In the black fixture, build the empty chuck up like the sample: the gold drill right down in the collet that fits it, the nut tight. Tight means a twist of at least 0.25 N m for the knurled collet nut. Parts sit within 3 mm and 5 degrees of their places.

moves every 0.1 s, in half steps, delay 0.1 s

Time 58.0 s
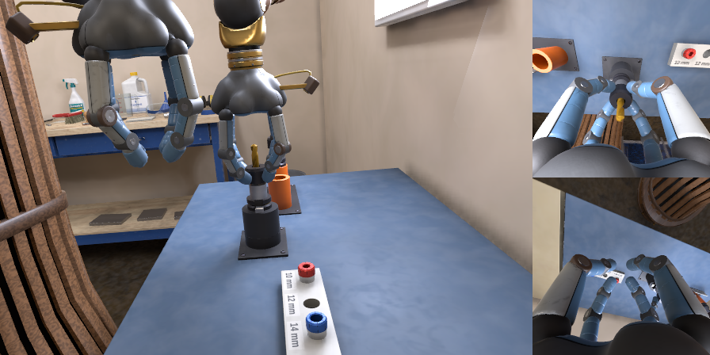C517 R464522366500600500542500591032t500474679i526500679m500526679r474500678e400464285 L492547419500600500561500421035t500527679i528500679m499473678r473500678e504446518

L498500504500584500500
L498500504500556500500m502526485
L498500504500522500500
hold
hold
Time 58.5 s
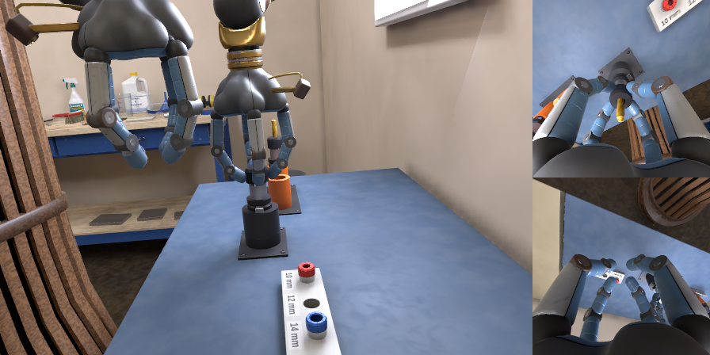C517 R464522366500600500542500591032t500474679i526500679m500526679r474500678e400465285 L492547419500600500514500401035t500527679i528500679m500473678r473500678e504444518

Lt500488494i481501491m501516492r517500492
L498500504500498500500t500498499i497500499m500503499r503500499
Lt500501500i501500500m500499500r499500500
L498500504500498500500t500501500i501500500m500498500r499500500
L498500504500496500500t500501500i501500500m500498500r498500500
L498500504500490500500t500502500i502500500m500498500r498500500
L498500502500462500500t500505499i506499499m500495500r494500499
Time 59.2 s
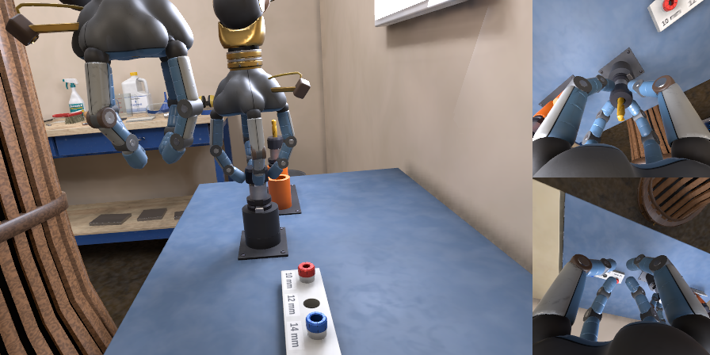C517 R464522366500600500542500591032t500474679i526500679m500526679r474500678e400465285 L492547419500600500517500401040t500530679i530501680m500470678r471500679e504444518

L498500502500430500500t500506499r494500500e500512498
L500498502500412500500
L500498502500408500500t500501500i501500500m500498501e500512500
L498498502500406500500
L498498500500406500500
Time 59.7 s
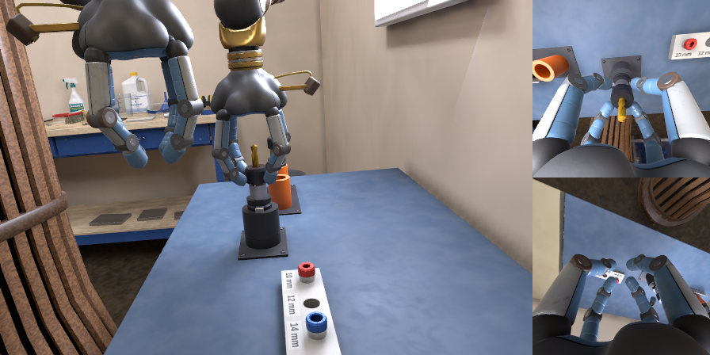C517 R464522366500600500542500591032t500474679i526500679m500526679r474500678e400466285 L492547420500600500577500437051t500536678i536500679m500465678r465500679e504448519

L498498502500408500500e498522504
L498500502500408500500
L500498502500406498500e498518502
L498500502500406500500
L498498500500408500500e498520502
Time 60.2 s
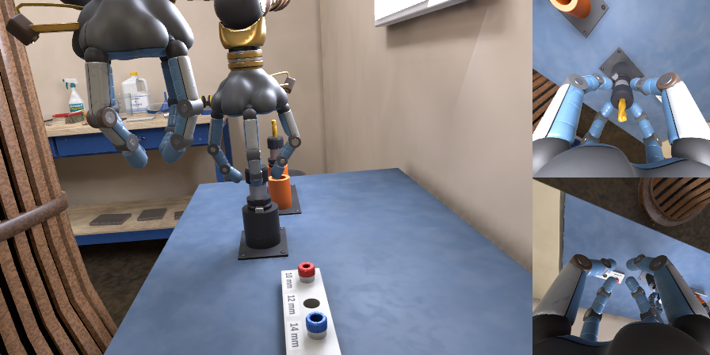C517 R464522366500600500542500591032t500474679i526500679m500526679r474500678e400464285 L492547419500600500598500521050t500535678i535500679m500465679r465500679e504453521

L498500502500408500500
L498498502500408500500e498520500
L498500502500406500500
L498500500500404500500e498522500
L498500502500404500500
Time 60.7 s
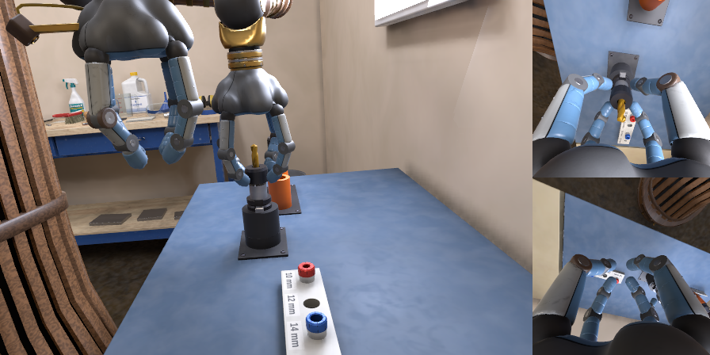C517 R464522366500600500542500591032t500474679i526500679m500526679r474500678e400465285 L492547419500600500545500589050t500535678i535500679m500465679r465500679e503459522

L498498502500404500500
L498498502500404500500e494530502
L498500502500402500500
L498500502500402500500e496524500
L500498502500404500500
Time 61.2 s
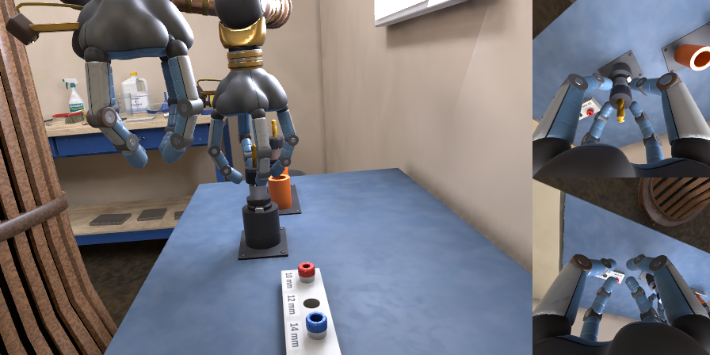C517 R464522366500600500542500591032t500474679i526500679m500526679r474500678e400465285 L492547419500600500456500590050t500535678i535500679m500465679r465500679e501467523

L498498500500404500500
L498500502500402500500e492532500
L498500502500402498500
L498498502500404498500
L496498502500404500500e490536498
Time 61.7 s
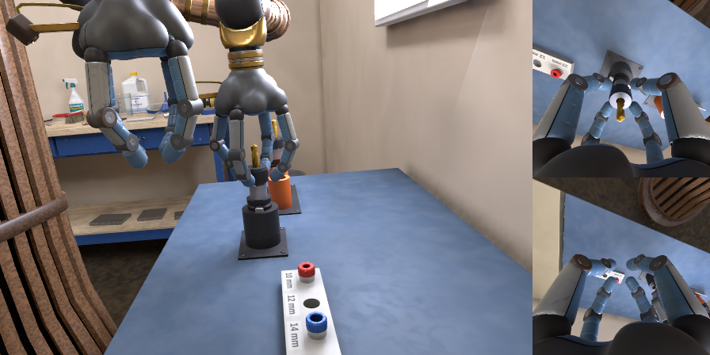C517 R464522366500600500542500591032t500474679i526500679m500526679r474500678e400465285 L492547419500600500402500518050t500535678i535500679m500465679r465500679e499476523

L498498502500402500500
L498500502500404500500e488536496
L498500500500410500500
L500500502500426498500
L498500502500460498500e496514498
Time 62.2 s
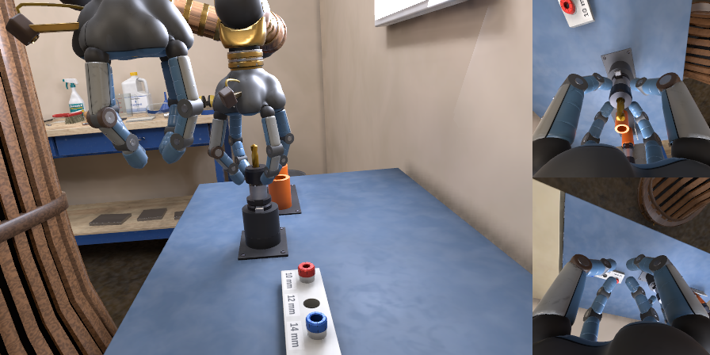C517 R464522366500600500542500591032t500474679i526500679m500526679r474500678e400465285 L492547419500600500423500436050t500535678i535500679m500465679r465500679e496486523

hold
L498498502500500500500
hold
Lt500497500i496500500m500504500r503500500
Lt500496500i495500500m500505500r504500500
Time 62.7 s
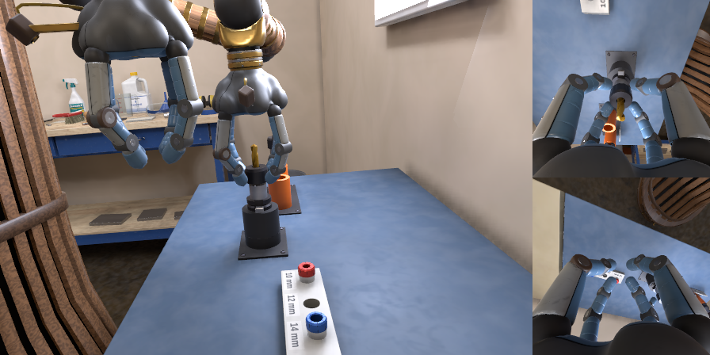C517 R464522366500600500542500591032t500474679i526500679m500526679r474500678e400465285 L492547419500600500431500428049t500535678i535500679m500466679r465500679e496486523

Lt500496500m500505500r505500500
Lt500496500i495500500m500506500r505500500
Lt500496500i498500500m500505500r505500500
Lt500496500i500500499m500506500r505500500
Lt500501500i501500499m500501499r505500500
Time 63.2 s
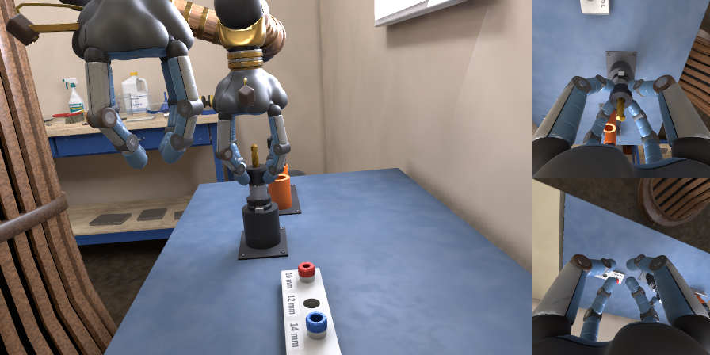C517 R464522366500600500542500591032t500474679i526500679m500526679r474500678e400465285 L492547419500600500431500428038t500530679i532500679m500472680r472500679e496486523

Lt500495498i491500497m500509496r507500497
Lt500488494i481500492m500518490r515500491
Lt500485493i477500490m500523488r519499489
L498498502500510500500
L498498502500544500500t500486493r519499490
L498498502500576500500m501522489e512468500
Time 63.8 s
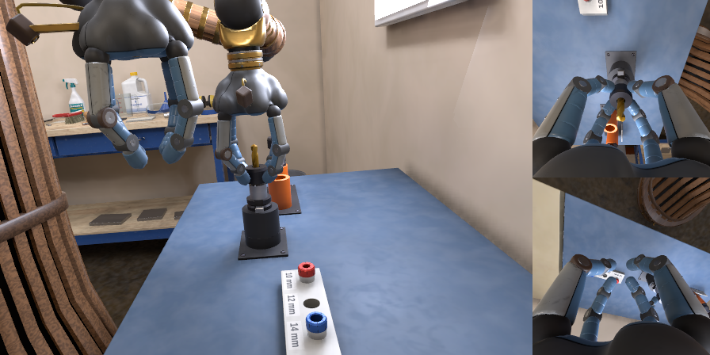C517 R464522366500600500542500591032t500474679i526500679m500526679r474500678e400465285 L492547419500600500421500439036t500528678i529499678m499473679r473501678e496484523

L498498502500592500500t500484492i477501488m502524487r522499488
L498498502500596500500t500482491i473502486m502527485r525499486e512464498
L498498502500598500500t500481490i471502484m502529483r527499485
L496498502500598500500e512462496
L496498502500598500500
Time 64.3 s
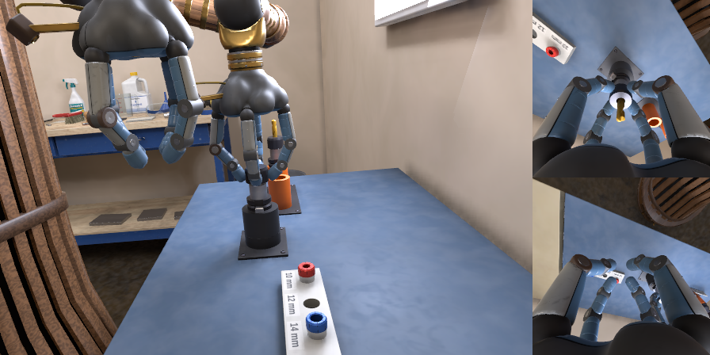C517 R464522366500600500542500591032t500474679i526500679m500526679r474500678e400465285 L492547419501600500403501524035t500528678i529499678m500473679r474500678e499474524

L496498502500598500500m501530483r526500485e510466494
L496498502502598500500
L496498502502598500500e508470492
L496500502500598502500
L496500502500598502500e508468494
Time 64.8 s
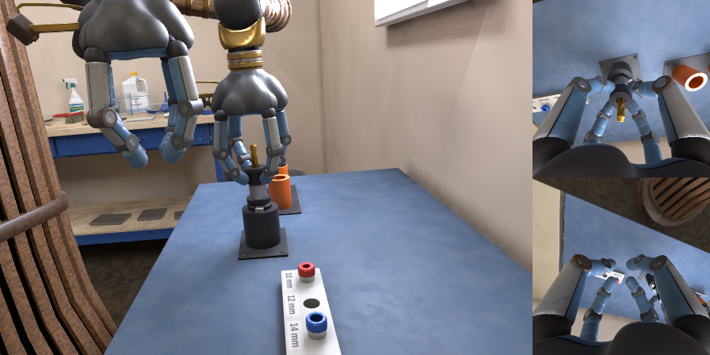C517 R464522366500600500542500591032t500474679i526500679m500526679r474500678e400465285 L492547419500600500461500592035t500528678i529499678m499473679r474501678e502466523

L496500504500596500500
L496500504500596500500
L496500504502596500500e504478494
L496500504502594500500
L496500504500592500500i472503485m503529484r526498485e504478494
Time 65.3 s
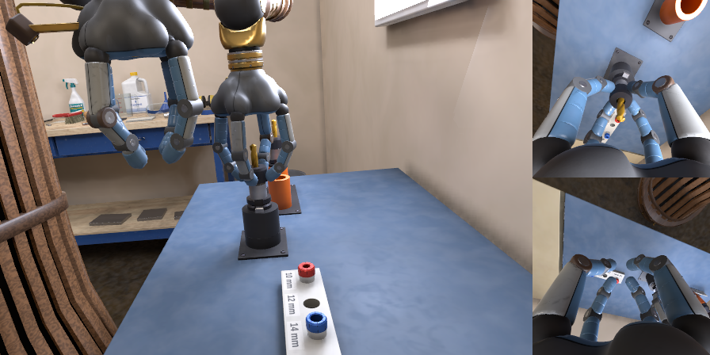C517 R464522366500600500542500591032t500474679i526500679m500526679r474500678e400464285 L492547419500600500549500587035t500528678i529499678m499473679r474501678e503458521

L498500504500594500500
L498500504502594500500e504480494
L498500504502594500500
L498500504500594500500e504476490
L498500504500594500500
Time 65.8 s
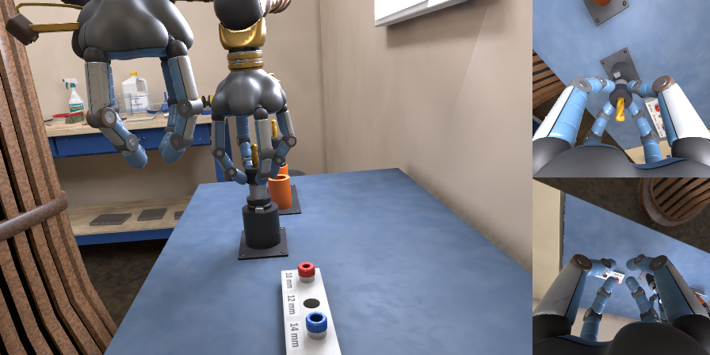C517 R464522366500600500542500591032t500474679i526500679m500526679r474500678e400465285 L492547419500600500599500516035t500528678i529500678m500473679r474500678e504452520

L498500506500592500500
L498500506500592500500e500486496
Re502502502 L498500506500594500500
L498502504500594500500e502486494
L500500504500594500500
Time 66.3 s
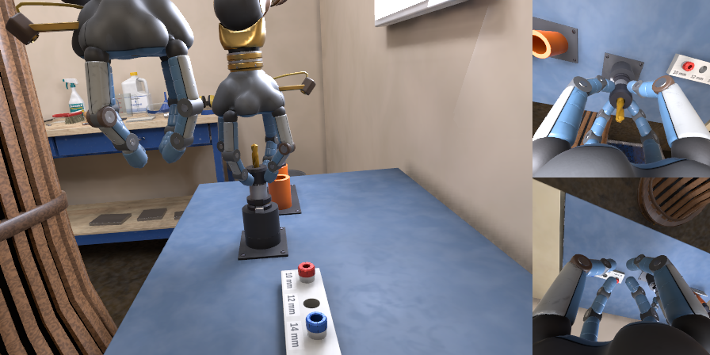C517 R464522366500600500542500591032t500474679i526500679m500526679r474500678e400465285 L492547419500600500574500433035t500528678i529500679m500474679r474500678e504447519

L500500504500592500500e502482494
L500500504500588500500
L500500504500572500500
L500500504500538500500i471501484r526500485
hold
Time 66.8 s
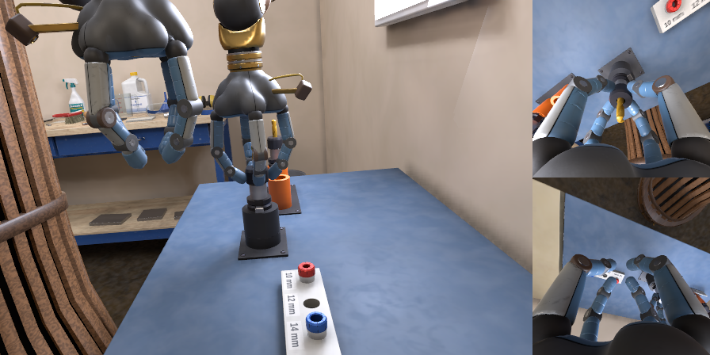C517 R464522366500600500542500591032t500474679i526500679m500526679r474500678e400465285 L492547419500600500515500401035t500528678i529500678m500474679r474500678e504444517

hold
Lt500483491i475501487m501525486r522500488
Lt500493497i489500496m501511496r510500496
Lt500501500i500500501m500499500r499500500
L500500502500496500500t500501500i501500500
Lt500501499i502500499m500498499r499500499
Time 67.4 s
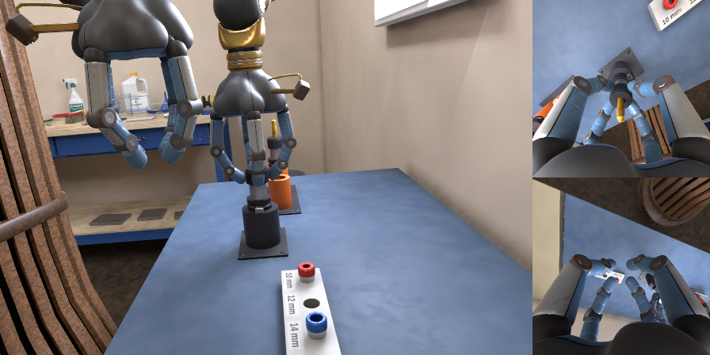C517 R464522366500600500542500591032t500474679i526500679m500526679r474500678e400465285 L492547419500600500516500401039t500530679i530500679m500472679r472501679e504444517

L500500502500490500500t500502499i502500499m500498499r499500499
L498500502500460500500t500504500i505500500m500495500r496500500e502504500
L498500502500428500500t500505500i504500500m500493500r494500500
L498498502500414500500t500503500m500495500
L498498502500408500500t500501500m500497500e500514504
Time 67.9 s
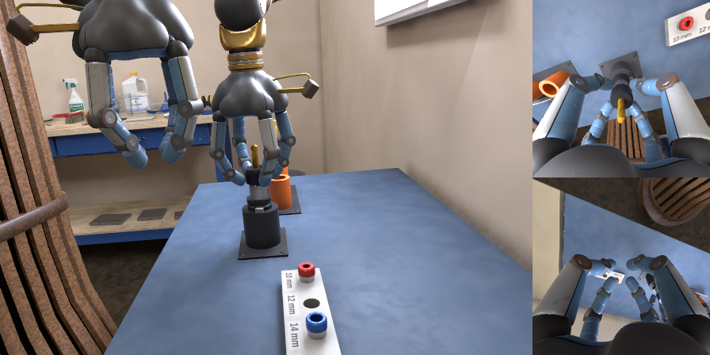C517 R464522366500600500542500591032t500474679i526500679m500526679r474500678e400465285 L492547419500600500558501419050t500535678i535500679m500466679r466500678e504447518

L498498502500406498500
L498498502500406498500t500500501r499500501
L498498502500408500500
L498500502500408500500e498522502
L500498502500406500500
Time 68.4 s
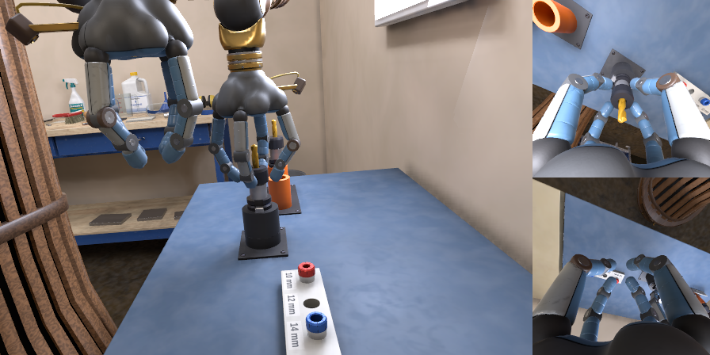C517 R464522366500600500542500591032t500474679i526500679m500526679r474500678e400465285 L492547419500600500600500494051t500535679i535500678m500465679r464500679e504451520

L498498502500406500500e498518502
L498502502500408500500
L498498500500408498500e498522502
L498500502500406498500e498520502
L498498502500406500500
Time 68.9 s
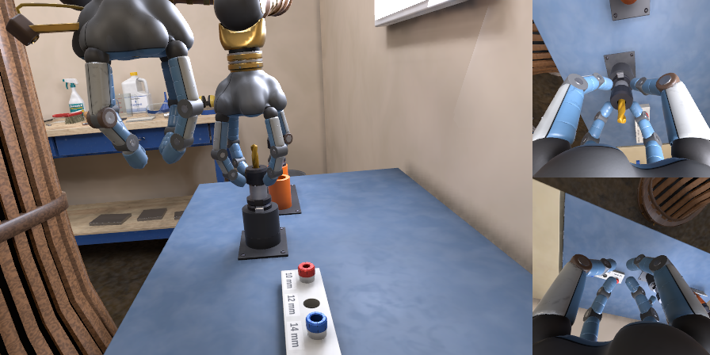C517 R464522366500600500542500591032t500474679i526500679m500526679r474500678e400465285 L492547419500600500567500574051t500535679i535500678m500465679r464500679e503456521

L498498502500406500500e496526504
L498500502500404500500
L498500502500404500500e496526502
L498498500500404500500
L500498500500402500500e496524502
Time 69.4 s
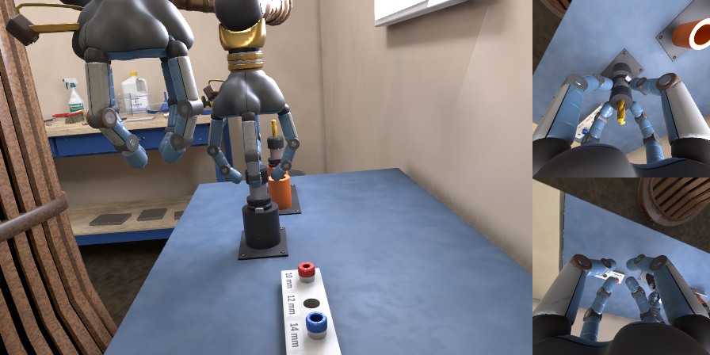C517 R464522366500600500542500591032t500474679i526500679m500526679r474500678e400465285 L492547419500600500482500598051t500535679i535500678m500465679r464500679e502463522

L498500502500402500500
L498498502500404498500
L498498502500404498500e492534502
L498500502500402500500e492532502
L498500502498402500500
